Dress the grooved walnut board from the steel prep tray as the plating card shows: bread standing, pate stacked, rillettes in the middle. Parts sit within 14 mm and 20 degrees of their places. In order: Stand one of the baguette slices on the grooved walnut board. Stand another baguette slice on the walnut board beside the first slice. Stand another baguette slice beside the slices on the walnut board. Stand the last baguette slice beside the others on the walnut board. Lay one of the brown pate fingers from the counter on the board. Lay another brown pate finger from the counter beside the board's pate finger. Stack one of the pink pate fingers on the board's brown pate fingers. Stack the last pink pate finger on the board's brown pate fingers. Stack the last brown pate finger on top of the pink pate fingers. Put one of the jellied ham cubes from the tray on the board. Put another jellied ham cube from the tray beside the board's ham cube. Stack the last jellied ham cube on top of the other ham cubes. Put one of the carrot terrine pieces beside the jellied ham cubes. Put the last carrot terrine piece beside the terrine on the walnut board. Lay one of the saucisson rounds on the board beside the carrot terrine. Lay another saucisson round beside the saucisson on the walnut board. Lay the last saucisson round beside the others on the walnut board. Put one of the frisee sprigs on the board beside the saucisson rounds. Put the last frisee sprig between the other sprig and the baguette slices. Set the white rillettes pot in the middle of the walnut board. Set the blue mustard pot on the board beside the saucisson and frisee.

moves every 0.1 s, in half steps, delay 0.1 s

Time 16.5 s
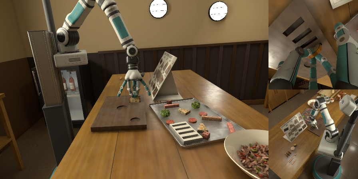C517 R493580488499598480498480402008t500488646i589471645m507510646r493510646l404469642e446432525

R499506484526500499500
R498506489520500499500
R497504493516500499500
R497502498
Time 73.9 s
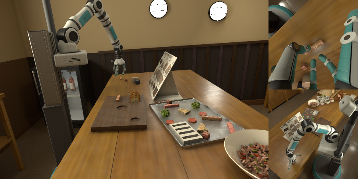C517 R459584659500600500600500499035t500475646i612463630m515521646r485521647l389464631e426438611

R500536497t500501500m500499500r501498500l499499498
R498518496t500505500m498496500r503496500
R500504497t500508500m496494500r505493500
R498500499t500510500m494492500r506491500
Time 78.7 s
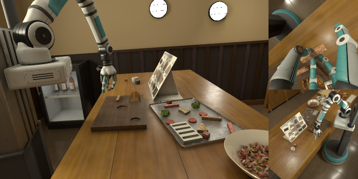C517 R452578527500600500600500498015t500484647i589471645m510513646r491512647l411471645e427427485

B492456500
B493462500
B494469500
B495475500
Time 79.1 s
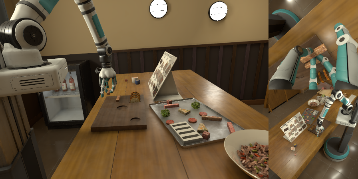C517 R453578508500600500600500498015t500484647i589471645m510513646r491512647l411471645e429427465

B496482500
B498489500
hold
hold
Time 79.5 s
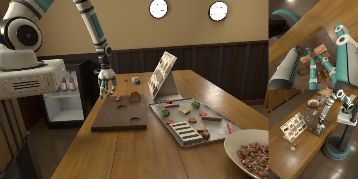C517 R454577501500600500600500498015t500484647i589471645m510513646r491512647l411471645e429427457

hold
hold
hold
R503512490
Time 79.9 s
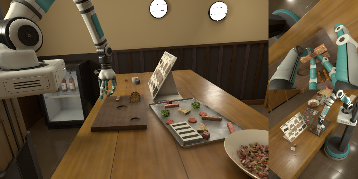C517 R454578502500600500600500498015t500484647i589471645m510513646r491512647l411471645e429427456

R506530485500498500500t500508496m500495498r501493497
R504536488t500503499m500498499r500498499
R499532494t500499500m500501500r500501500
R498520499
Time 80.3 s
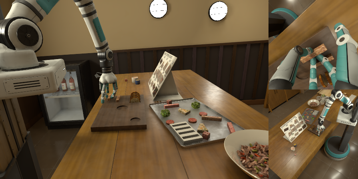C517 R455584500500600500600500499016t500483647i589471645m510513646r491513647l411471645e432430459

R498508496t500499499m501501500r499501500
hold
Rt500497500i503499499m502502500r497503500l497499499
Rt500496500i510497495m503504500r496504500l490497495
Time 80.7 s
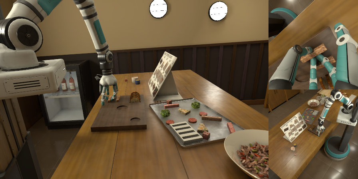C517 R455586500500600500600500499019t500482647i589471645m510514646r490514647l411471645e433432460

Ri513496492l487496492
R498494499i516495489r498502500l487496492
R498478499i514495490l489497492
R500458497i510496492l492498494
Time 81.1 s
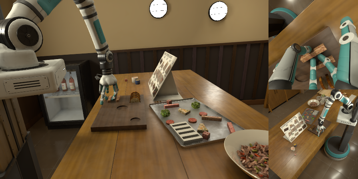C517 R455585500500600500600500499028t500478647i604466636m513518646r487518647l397466637e433432460

R504434491500504500500i505498495l493498495
R513420485500510500500t500499500i502499498r500501499
R533426467500524500500i503499497l496499497
R553442449500538500500t500498500m501501500r499501500
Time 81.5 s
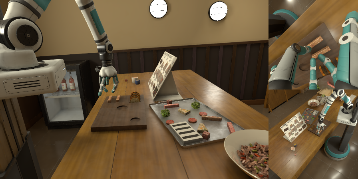C517 R457571498500600500600500493029t500477647i610464632m513518646r487518646l389464631e429423452

R568466438499548502500r499501500
R576484434500552500500m501502500r499502500
R584494437500554500500t500499500
R586496444498554499500t500499500m501501500r499501500
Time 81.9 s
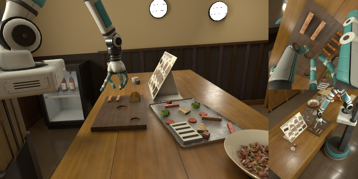C517 R473565484500600501590501457032t500476647i611464631m514519646r486520646l388464630e433418441

R592498453498550499500m501501500
R595500462498548499500
R598500469498546499500
R601498476500542500500
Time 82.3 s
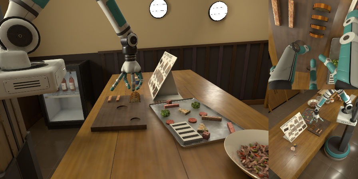C517 R494565475499600500567501426034t500475647i611464630m515520646r485520646l388464630e443421437

R600498483501540498500
R600500487500540497500
R597502491498536499500
R593504493498534499500
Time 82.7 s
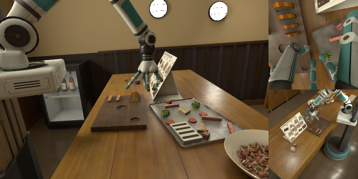C517 R516565472499600500542500409034t500475647i611464630m515521646r485520646l388464630e454428435

R588510494501532498500
R579516492501530498500
R563528493500524497500
R545540495500518497500
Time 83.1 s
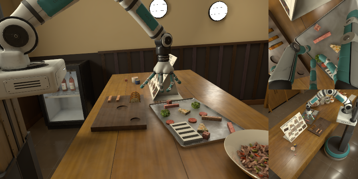C517 R535568471499600500519500402034t500475647i611464630m515521646r485520646l388464630e464439435

R524542497
R507536497501502498500
R500520497
hold
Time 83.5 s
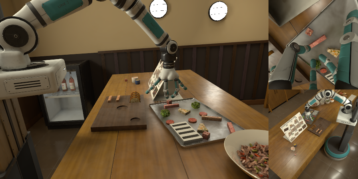C517 R540577471500600500513500401034t500475647i611464630m515521646r485520646l388464630e470448437

hold
hold
R498514499
R498534499
R500546500
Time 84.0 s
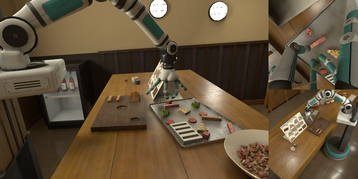C517 R540579471500600500513500401034t500475647i611464630m515521646r485520646l388464630e470449437

R500550500
R498544499
R498532496t500502500i501500499m499499500r501499500
R498518496t500505500m497496500r503496500
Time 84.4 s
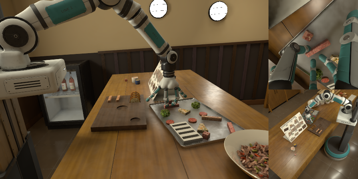C517 R541589471500600500513500401034t500475647i611464630m515521646r485520646l388464630e473457439

R500506497t500508500m495493500r505494500
R498500499t500505500m494491500r506492500
Rt500505500m497496500r503496500
Rt500505500m497496500r503496500
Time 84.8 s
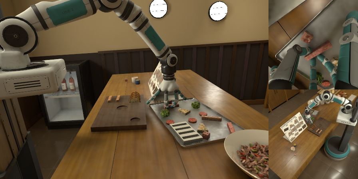C517 R541592471500600500513500401021t500482647i610464632m511515647r489515647l388464630e474458439

Rt500504498m499498498r501498498
Rt500506496i499500500m497495496r503496496l503501502
Rt500508494i496501503m496494495r504494495l506502505
R498494496i494502505l506502505
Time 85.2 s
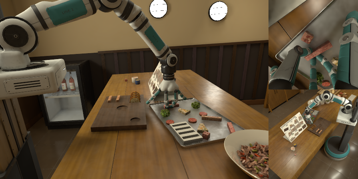C517 R540592471500600500513500401016t500483647i610464632m509513646r491513646l388464630e474458439

R498478496t500508496i495502504r502495498l506502505
R500456497i497501502l506502505
R498430499l506502504
R497410498r502494497l506502504
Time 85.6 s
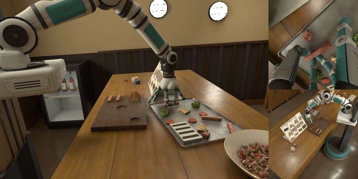C517 R541587471500600500513500401015t500484646i600468640m508513645r492513646l396466637e473455438

R489402502500502500500i502499499l507502504
R475404507m498494498l507502504
R453416518500502500500l507502504
R433430526500504500500i501500499l506502503
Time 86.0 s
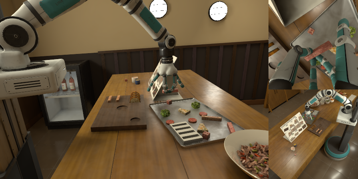C517 R538567472500600500512500401015t500484646i599468641m508513646r491513646l404469642e466441436

R418448533499504502500
R410464537499504502500i499501501m498494497l503501501
R405480538500506503500i497501502
R402488538502506501500
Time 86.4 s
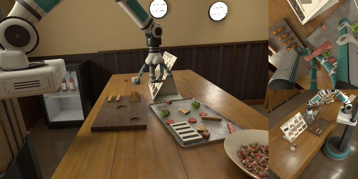C517 R521556480501600500509500400015t500484646i599468640m508513646r491513646l410471644e453429437

R401494540500504500500i499500500
R401496540500504500500i500500499
R401498540500506503500i499500500
R402498538500506503500i496501502
